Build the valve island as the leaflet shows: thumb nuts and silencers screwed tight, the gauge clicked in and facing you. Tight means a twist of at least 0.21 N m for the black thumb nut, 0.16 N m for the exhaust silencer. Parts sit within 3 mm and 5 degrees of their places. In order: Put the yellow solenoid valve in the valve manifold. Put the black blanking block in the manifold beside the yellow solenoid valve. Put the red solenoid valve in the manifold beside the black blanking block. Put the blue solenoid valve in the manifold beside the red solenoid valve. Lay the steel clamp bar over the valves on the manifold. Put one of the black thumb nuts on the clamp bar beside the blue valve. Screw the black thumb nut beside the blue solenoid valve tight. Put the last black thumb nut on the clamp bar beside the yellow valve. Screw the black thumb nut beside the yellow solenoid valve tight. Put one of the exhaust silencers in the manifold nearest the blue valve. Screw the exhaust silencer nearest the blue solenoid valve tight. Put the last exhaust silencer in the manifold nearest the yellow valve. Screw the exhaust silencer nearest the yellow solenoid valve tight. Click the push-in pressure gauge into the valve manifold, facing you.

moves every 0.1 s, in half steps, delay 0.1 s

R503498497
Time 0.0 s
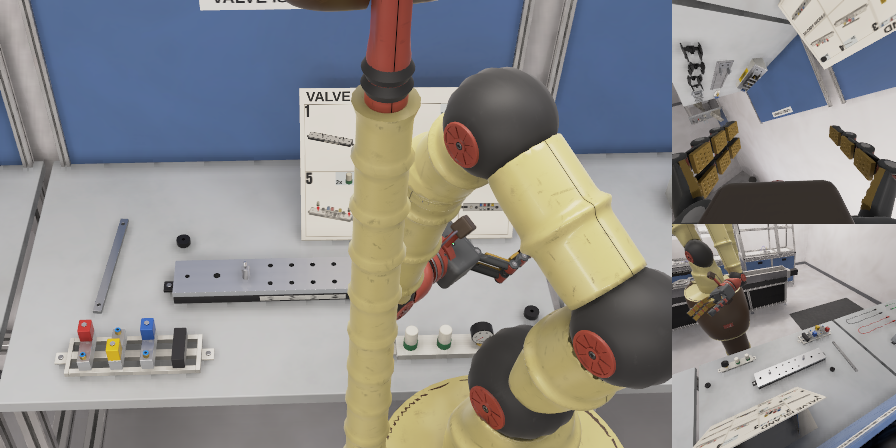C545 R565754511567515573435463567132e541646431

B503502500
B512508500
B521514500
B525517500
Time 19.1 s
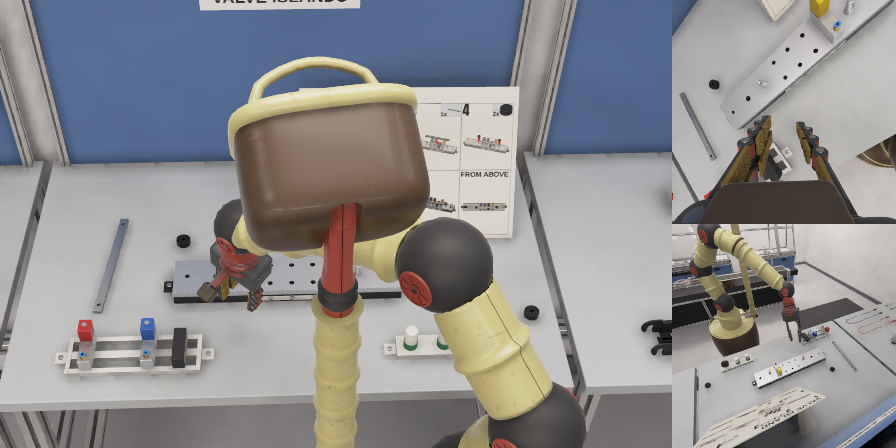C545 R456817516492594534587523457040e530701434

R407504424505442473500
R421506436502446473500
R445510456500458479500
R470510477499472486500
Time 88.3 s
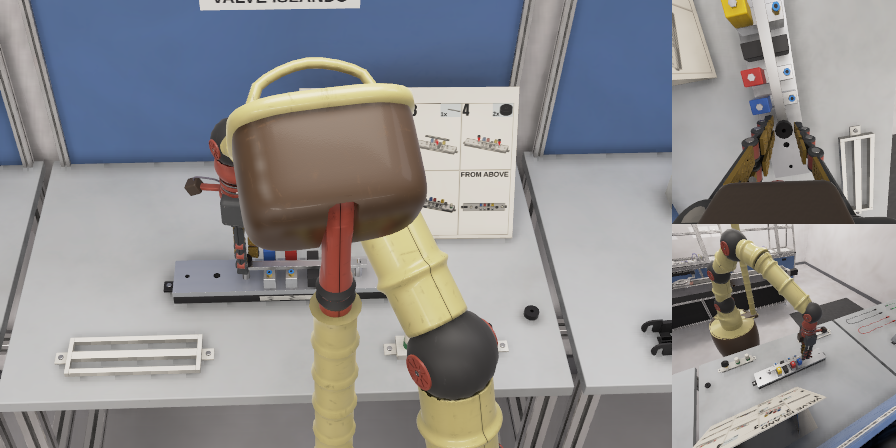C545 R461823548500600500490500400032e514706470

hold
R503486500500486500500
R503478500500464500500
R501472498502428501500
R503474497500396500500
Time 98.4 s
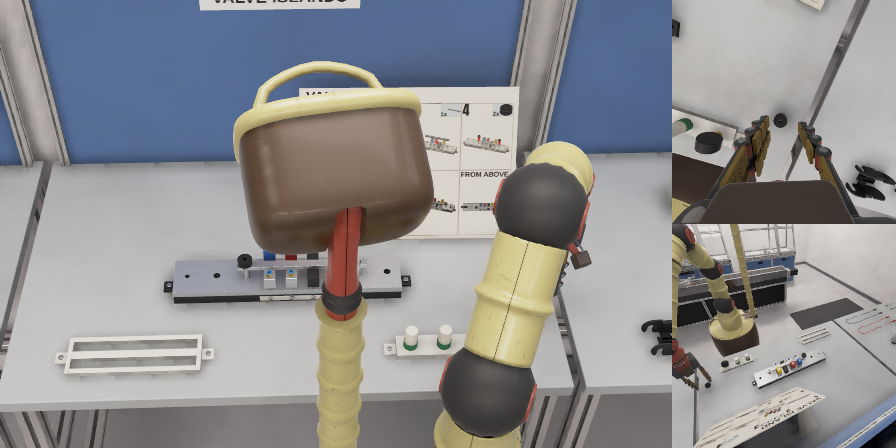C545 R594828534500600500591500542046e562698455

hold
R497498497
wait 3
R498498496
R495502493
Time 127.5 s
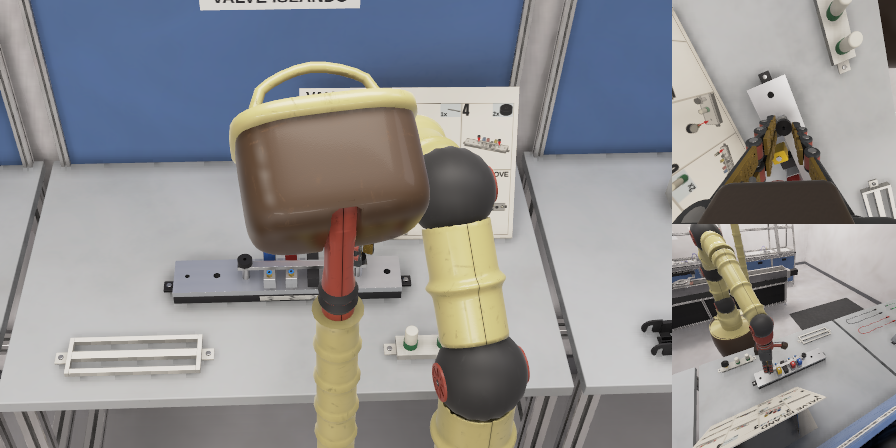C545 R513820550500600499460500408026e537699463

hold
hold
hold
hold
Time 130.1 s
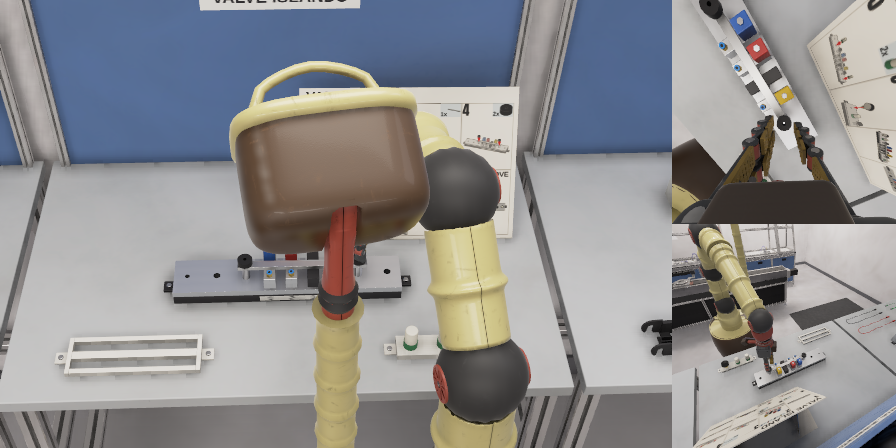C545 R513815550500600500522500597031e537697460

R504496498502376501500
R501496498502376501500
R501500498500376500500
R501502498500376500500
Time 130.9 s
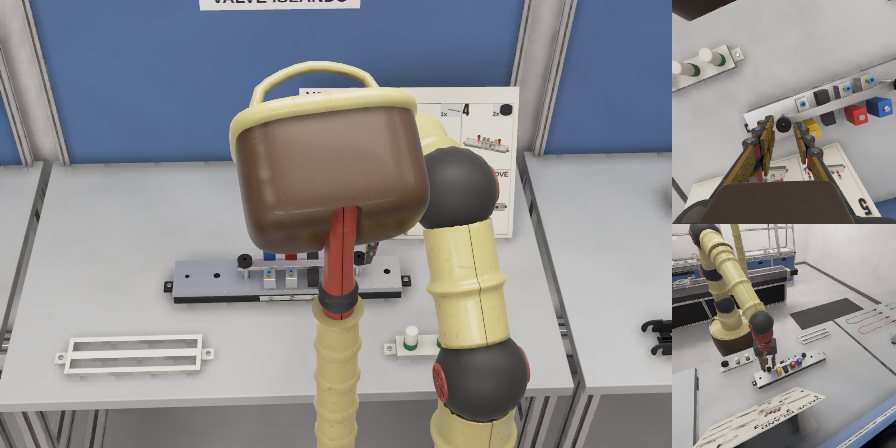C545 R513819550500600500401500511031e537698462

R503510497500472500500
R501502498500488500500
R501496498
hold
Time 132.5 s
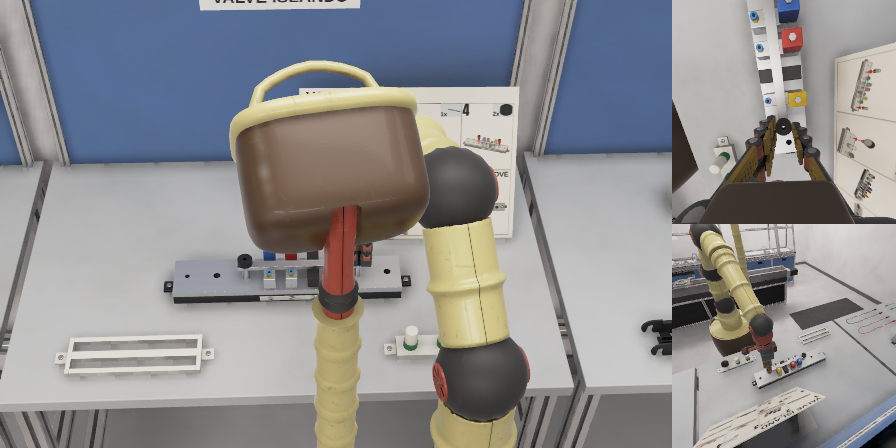C545 R513821550500600500525500597025e537699462

R501496498500622500500
R501496498500622500500
R501496498499622502504
R501496498499622502500
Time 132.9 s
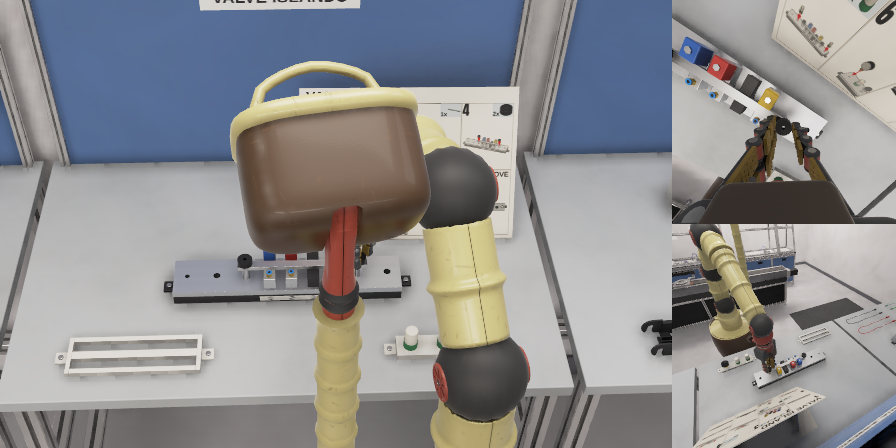C545 R513821550500600500590500543025e537699462

R500496500500622500500
R500496500502622501500
R500496500502622501500
R502496501502622501500
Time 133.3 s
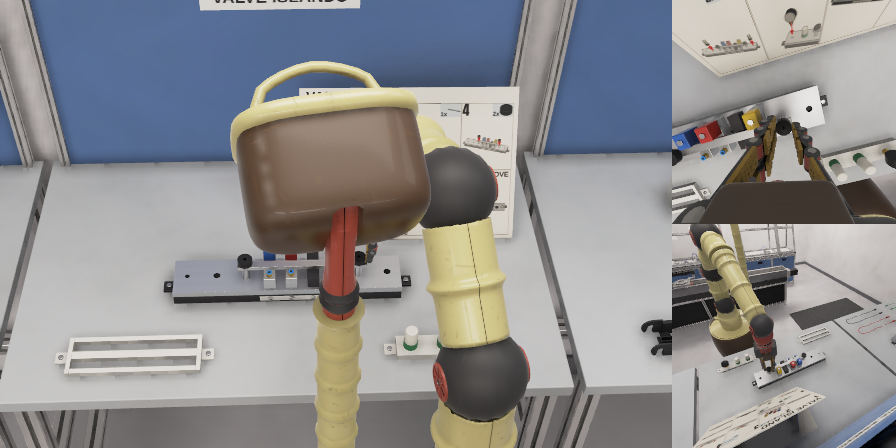C545 R513821550501600500591499459025e537699462

R502496501502624501500
R502496501502624501500
R502496501502622501500
R503496500500622500500
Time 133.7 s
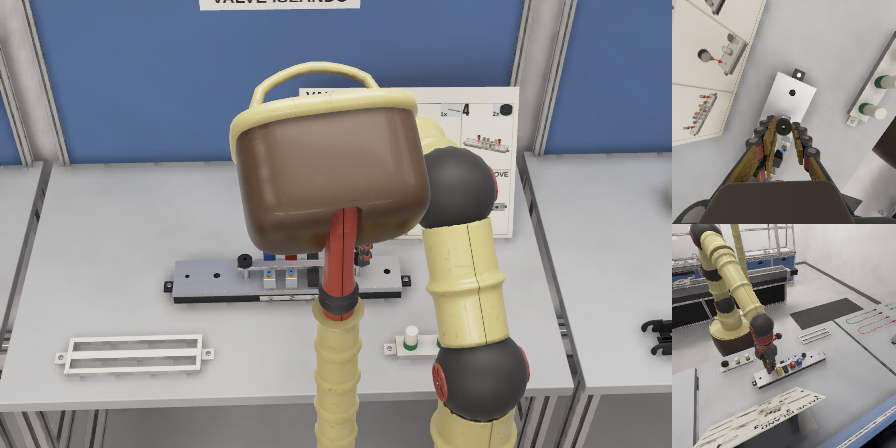C545 R513821550500600500527499404025e537699463

R503496500500622500500
R503496500500614500500
R503496500501576498500
hold
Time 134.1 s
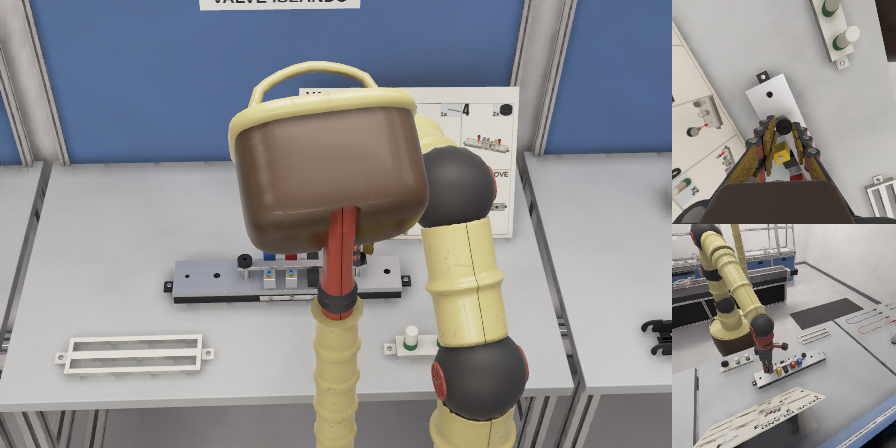C545 R513821550500600499456500410025e537699463

hold
R504496498502502501500
hold
hold
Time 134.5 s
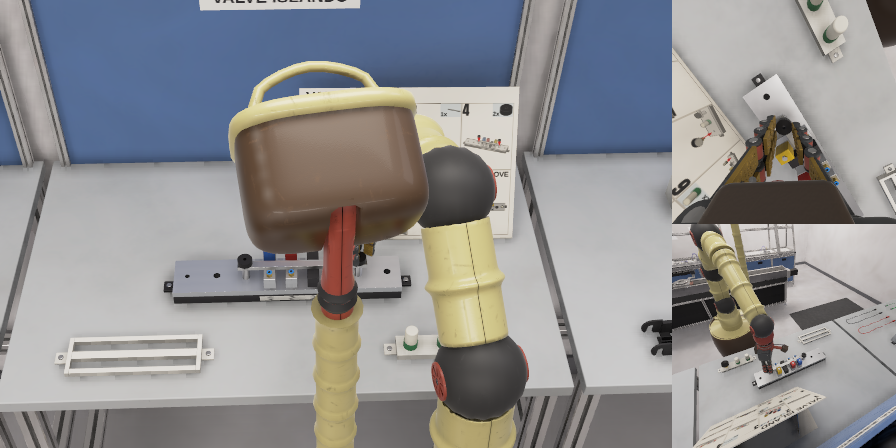C545 R513821550500600500454500411025e537699462

R504496498500526500500
R504496498500548500500
R504496498500540500500
hold
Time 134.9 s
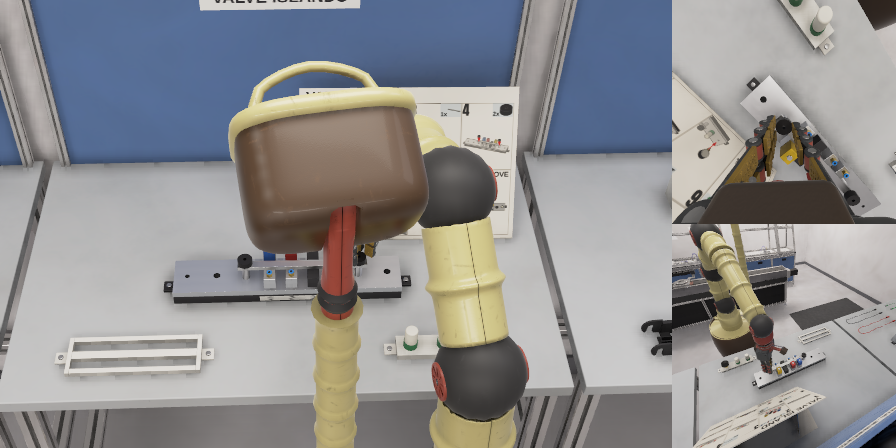C545 R513821551500600500436500423025e537699462

hold
hold
R504496498498504499514
R501496498498504499506
hold
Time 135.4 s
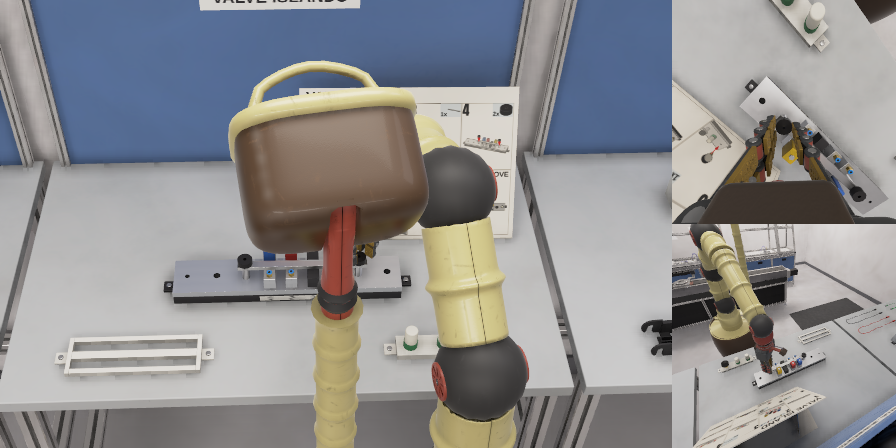C545 R513821551500600499435499424025e537699463

hold
hold
hold
hold
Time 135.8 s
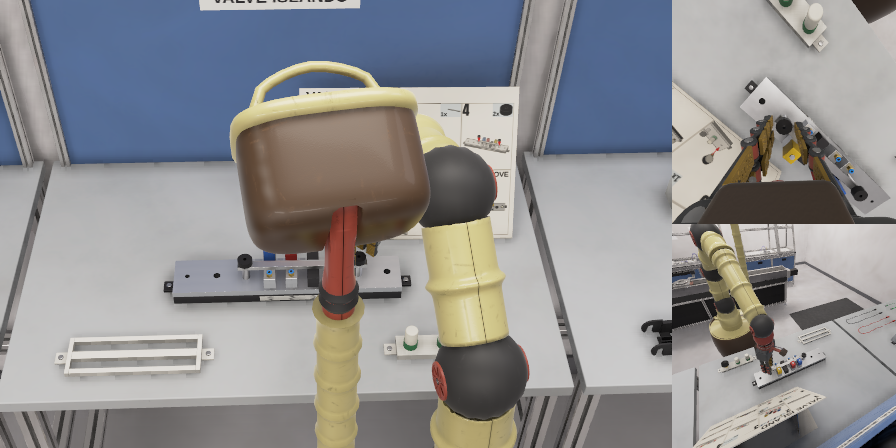C545 R513820551500600499434500425031e537699463

hold
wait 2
R504490498
R504480498503496500500
R505470494504486501500
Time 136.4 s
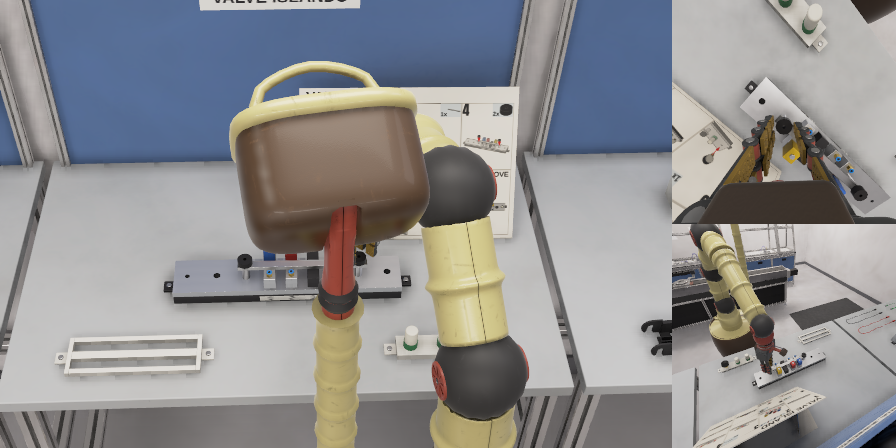C545 R513819551500600500435500424031e537698462

R510470482507470501507
R525480464513440500500
R539492444517410499500
R553500422515394494500
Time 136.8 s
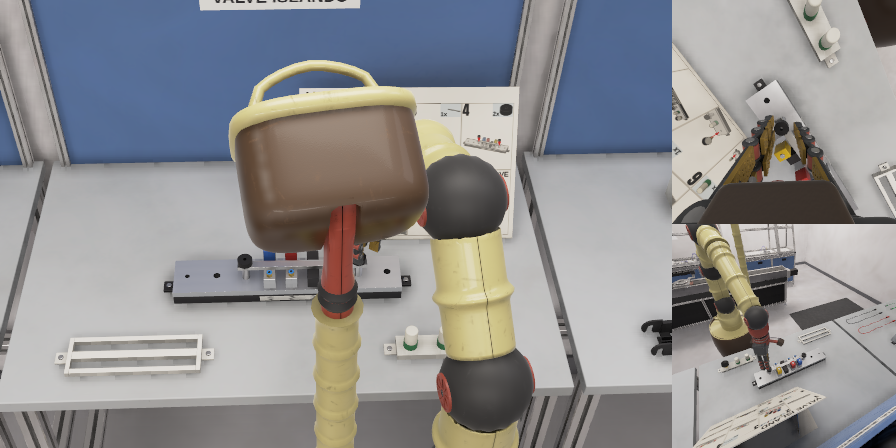C545 R517816544499600508469507405031e541694450

R559502408512388492500
R563506404505386488500
R562506405499386486500
R557508414490388487500
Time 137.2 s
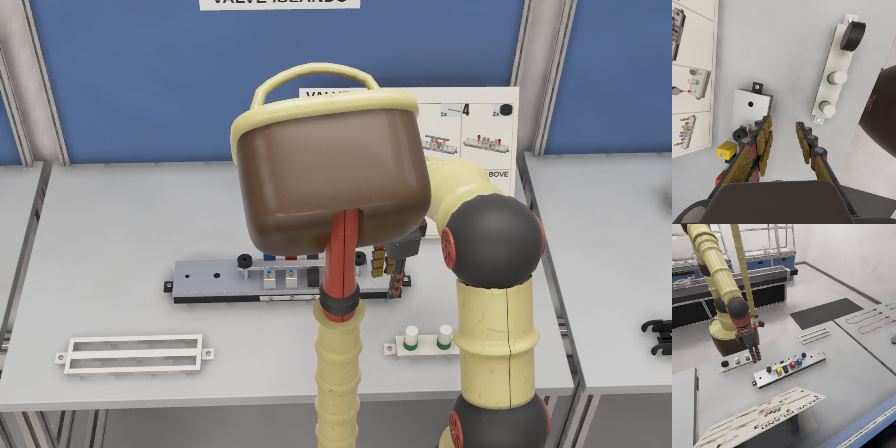C545 R529817525497599512548512413038e546691431

R550508425485392487500
R535510446485414490500
R523512467487442494500
R510510485491472495500
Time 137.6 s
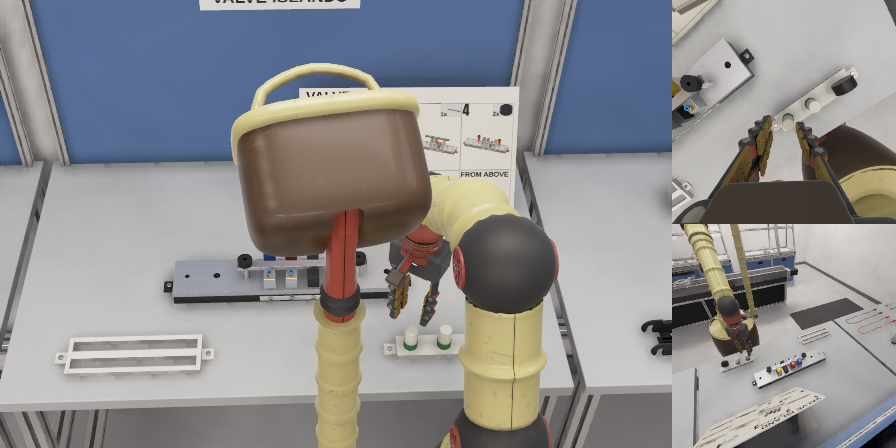C545 R536820513499600502590502456038e548691427

R504504495497490497500
R501500498
hold
hold
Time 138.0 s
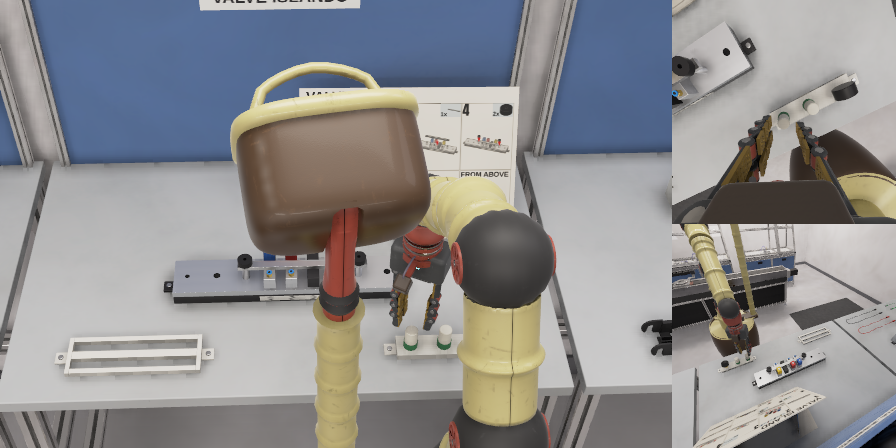C545 R536821513500600501592500460038e547691428

hold
R501506498
R500516497
R501528496
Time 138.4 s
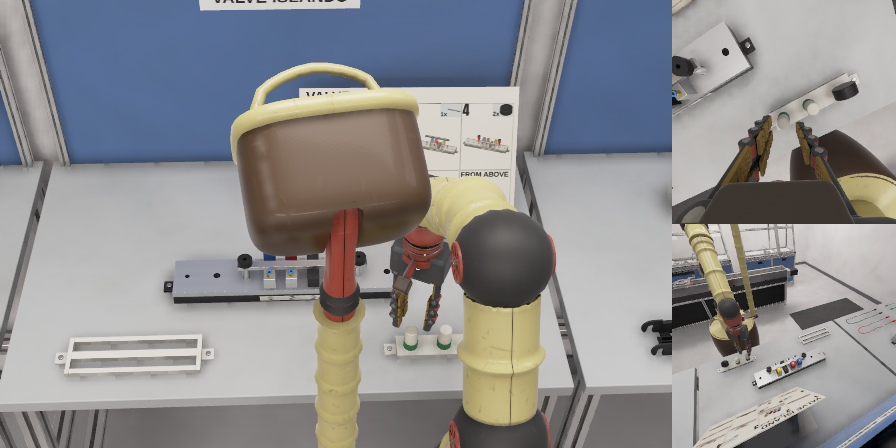C545 R536822513500600501592500460038e547691429

R500532497500500500500
R503530497
R503522497500500500476
R503512497
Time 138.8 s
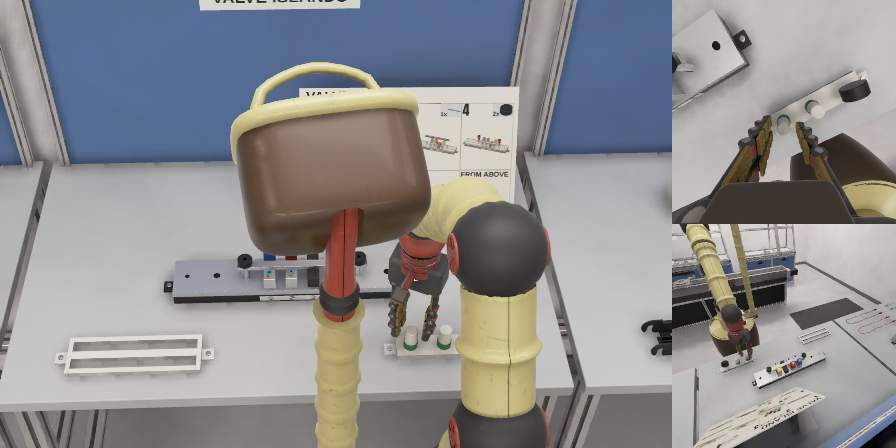C545 R536829512500600500592500460038e547692433

R501506498
R501502498
hold
hold
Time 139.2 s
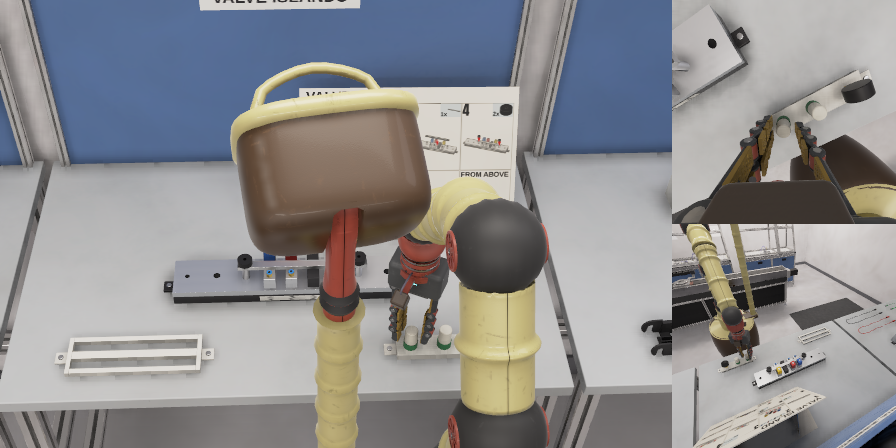C545 R536830512500600500592500460028e547692434

hold
hold
R501488498
R501476498502498501493
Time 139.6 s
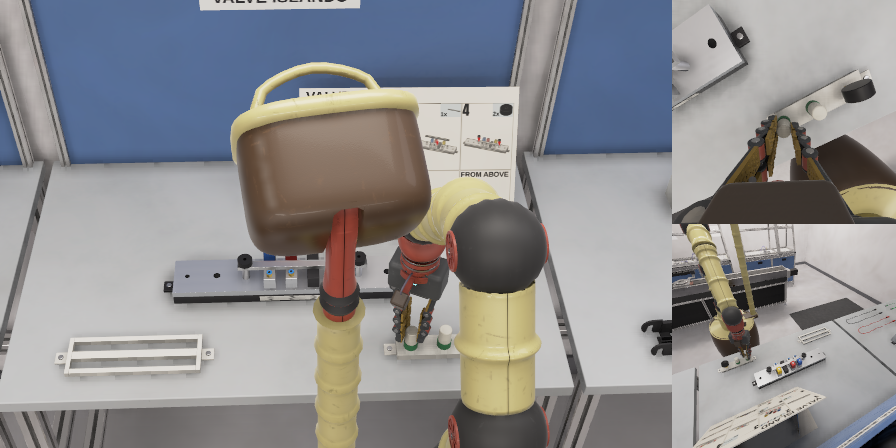C545 R536830512500600500592500460021e547692433

R496462502503486503500
R488458505507470504500
R464462514516436503500
R438474524524404502500
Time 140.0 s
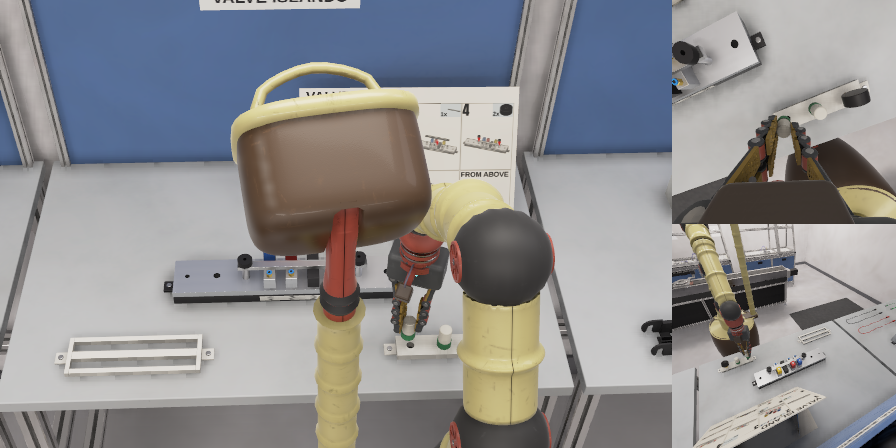C545 R533822514498600506598503483021e547691427

R418478533528386500500
R405476538531382497500
R400474541531382492500
R397474541530382486500
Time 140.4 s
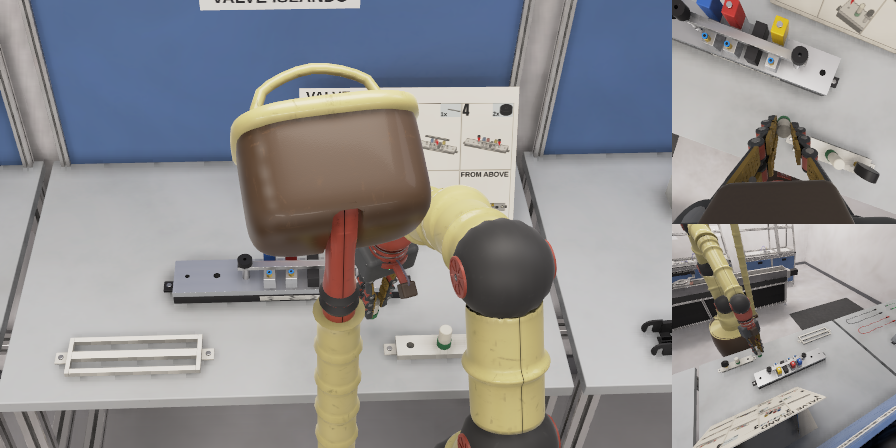C545 R514818522490597521579495561021e547691425

R397474541530384480500
R398474540528384476500
R400474538522384474500
R400474538517384470500
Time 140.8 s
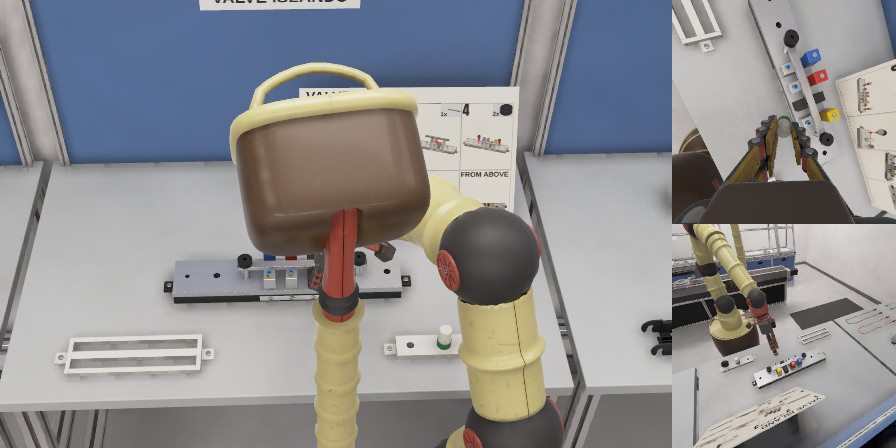C545 R493813530486595528507473596021e542692432

R400474538514384468500
R400474538510384467500
R400474538504384467500
R401476537499384467500
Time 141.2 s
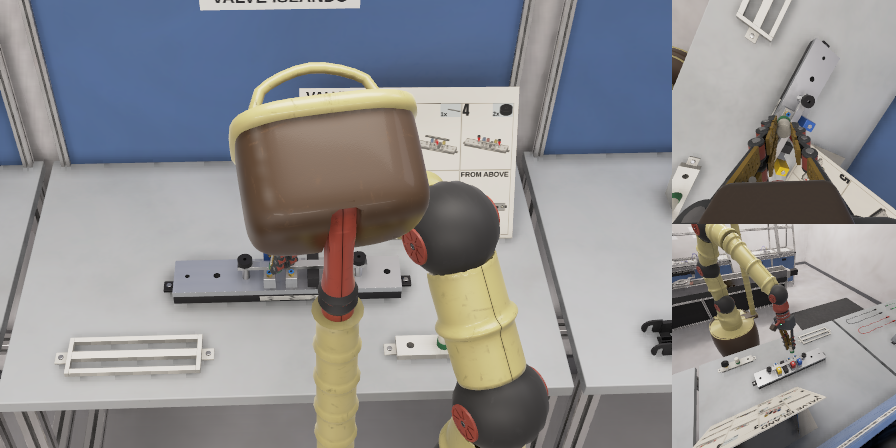C545 R472809539489597523429476566021e531694445

R401484537492382469500
R405498535486382473500
R420524529484386479500
R438544521483398483500
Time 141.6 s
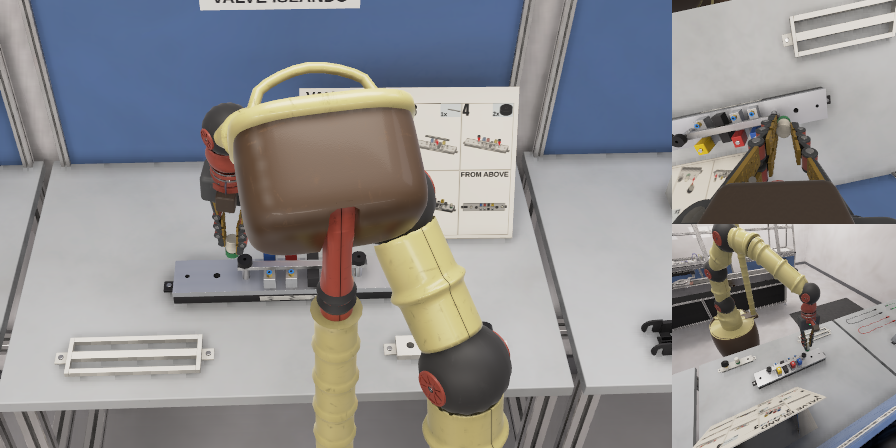C545 R452809547497600507400497491021e515703464

R467556511488430490500
R486556504494464498500
R500540497499488502500
R504520495
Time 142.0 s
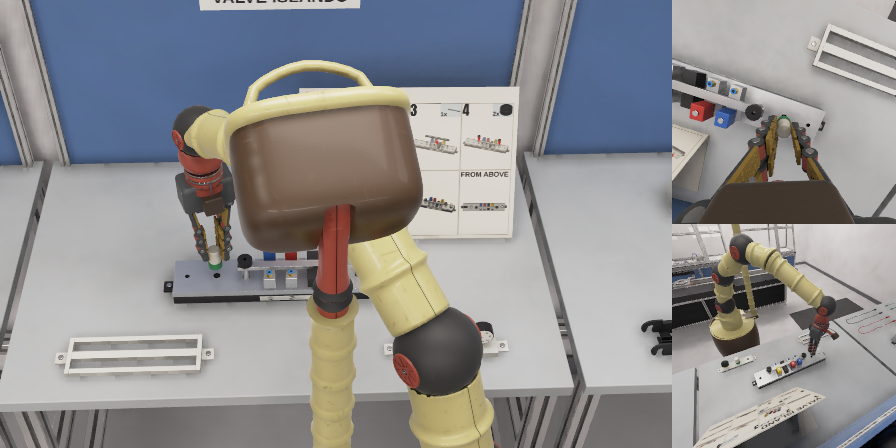C545 R447820548501600499409500459021e507711472

hold
hold
hold
hold
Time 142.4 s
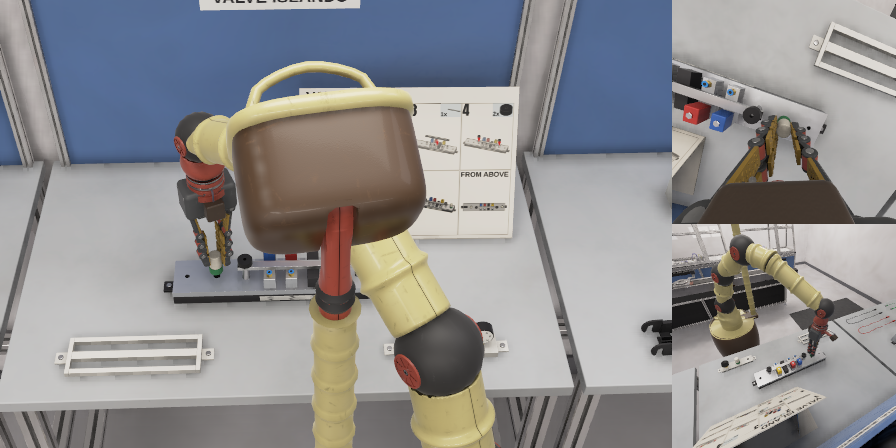C545 R447821548500600500409500459021e507711472

R503496500
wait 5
R503500497
R501506498
R501510498
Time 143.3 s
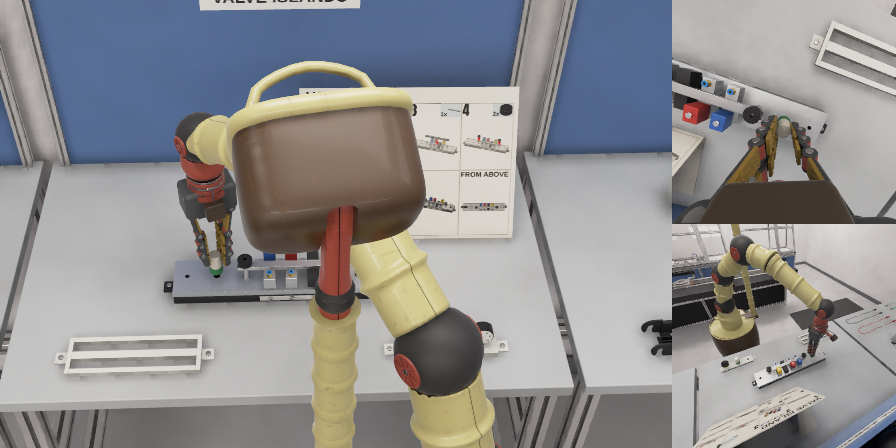C545 R447822548500600500409500459021e507711472

R501510498
R503508497
R503504497502498501500
R501496498500500500500
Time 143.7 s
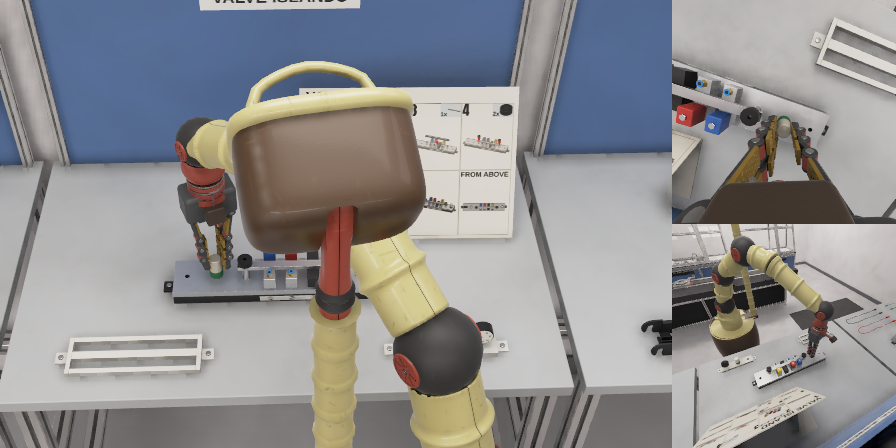C545 R447824548500600500409500459021e506712473

hold
hold
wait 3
R501496498502546501500
R503498497502592501500
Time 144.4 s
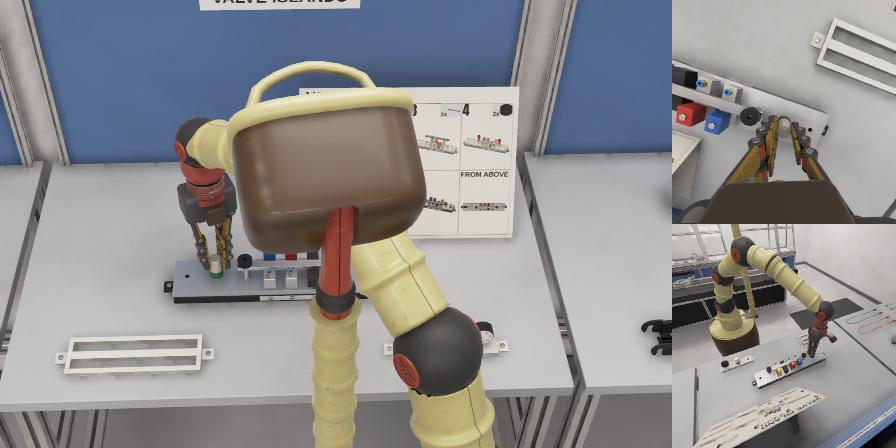C545 R447824548500600500408500461021e506712473

R503498497500614500500
R501498498500616500500
R501498498500618500500
R503498497500618500500
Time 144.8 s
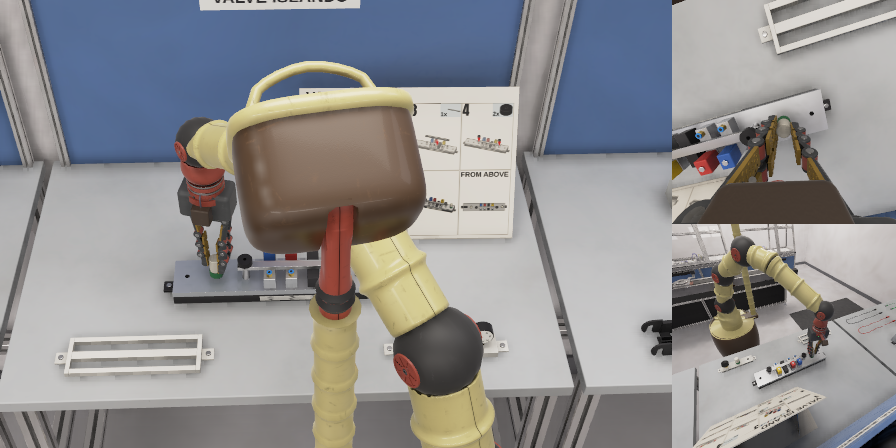C545 R447824548500600500408500539021e506712473

R503498497500618500500
R503498497500618500500
R503498497500618500500
R503498497500616500500
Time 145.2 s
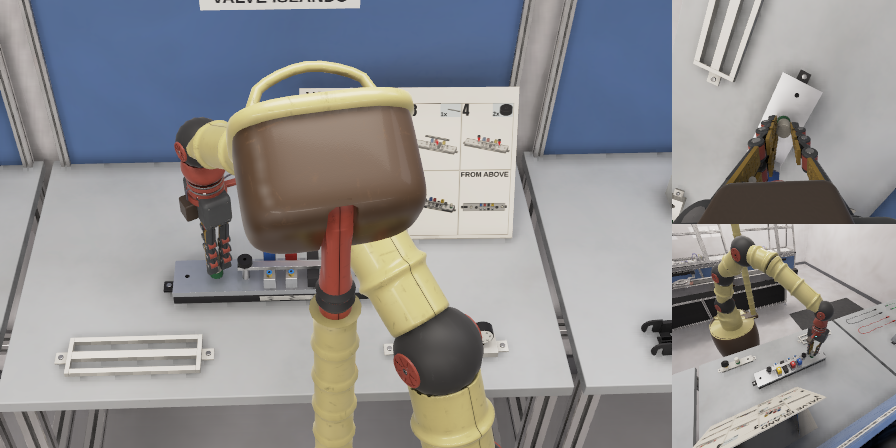C545 R447824549500600500468500595021e506712473

R503498497499616502500
R503498497499618502500
R503498497500618500500
R503498497500618500500
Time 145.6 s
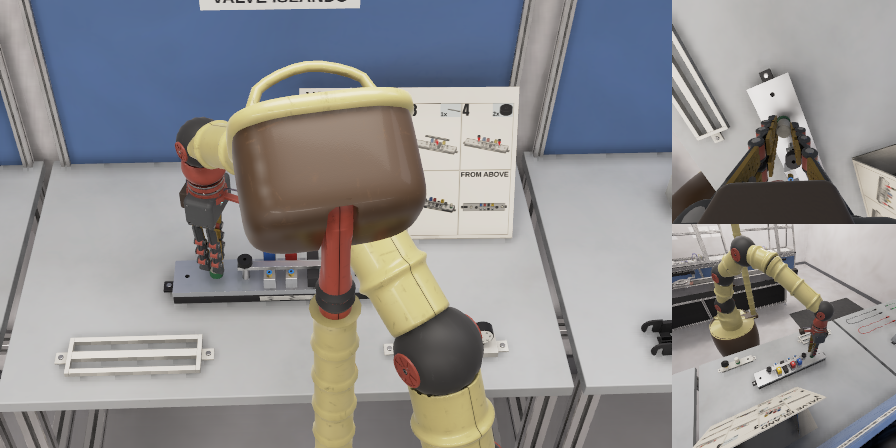C545 R447824549500600500549500587021e506712473

R503498497499618502500
R503498497500618500500
R503498497500616500500
R503498497499616502500
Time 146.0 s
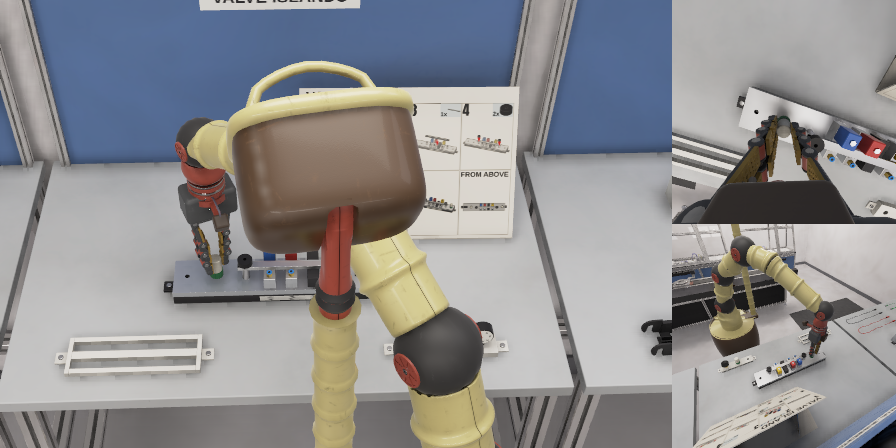C545 R447824548501600500598499522021e506712473

R503498497499618502500
R503498497500618500500
R503498497500618500500
R503498497500618500500
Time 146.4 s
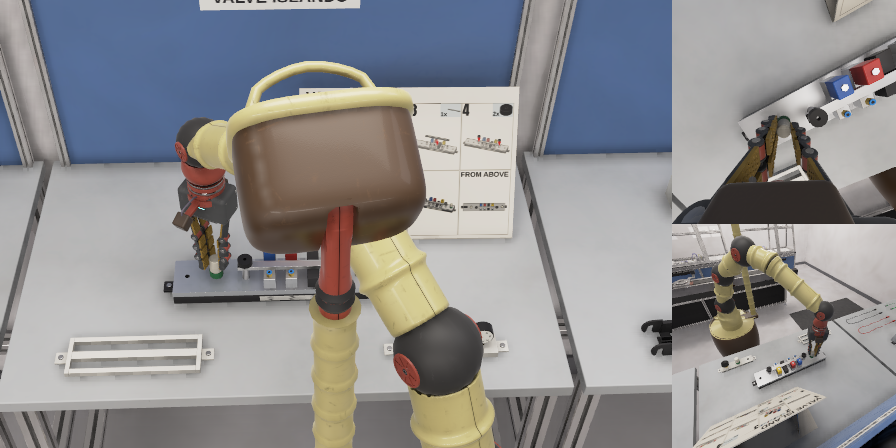C545 R447824548500600500582500442021e506712473

R503498497500618500500
R503498497500608500515
R503498497500570500507
R503498497500528500500
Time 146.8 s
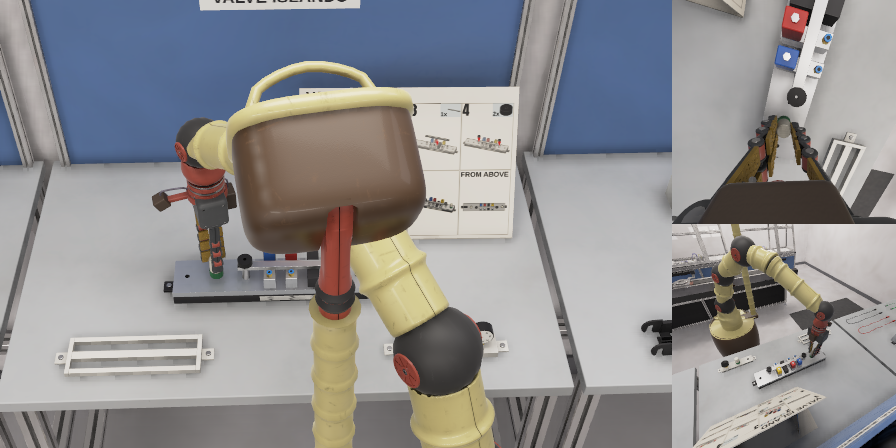C545 R447824548500600500517500401021e506712473

hold
hold
hold
hold
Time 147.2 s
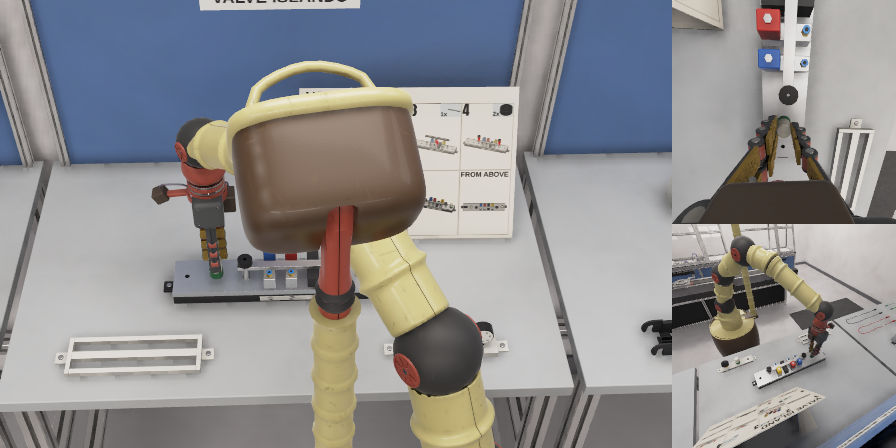C545 R447824548500600500512500401023e506712473

hold
hold
hold
R501494498500454500500
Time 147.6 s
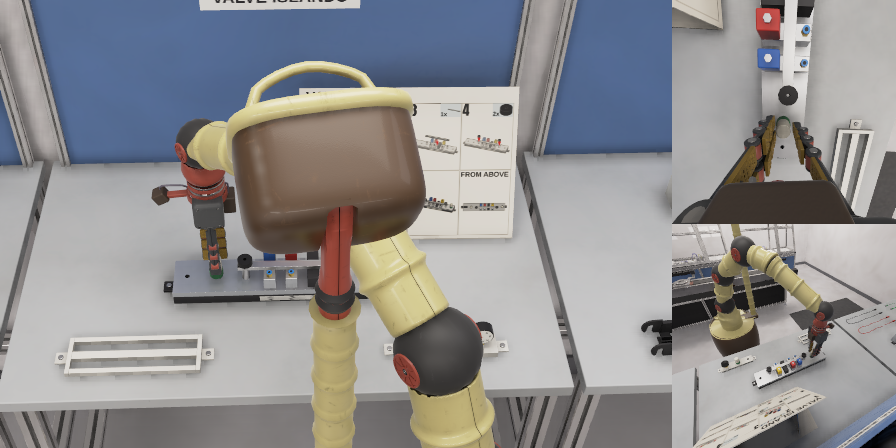C545 R447825548500600500512500401028e506712473

R501494498500408500500
R501494498500386500500
R503496500499384502500
R503496500499382502500
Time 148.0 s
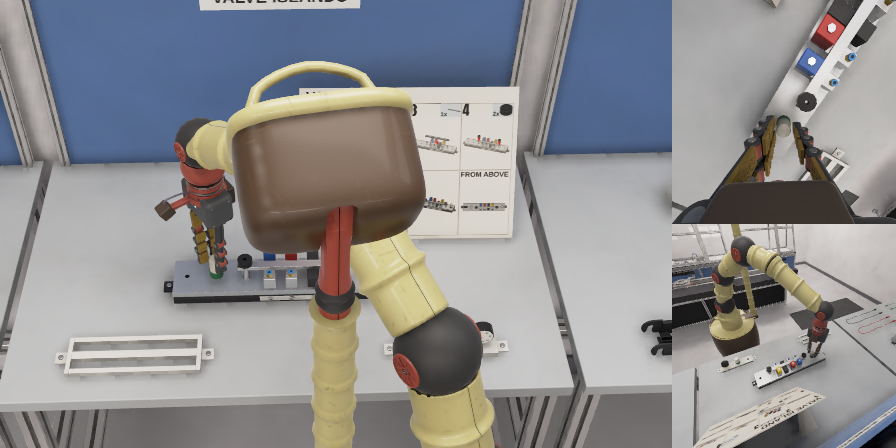C545 R447824548500600500575499433028e506712473

R503496500502382501500
R503496497502384501500
R503496497500384500500
R501496498500384500500
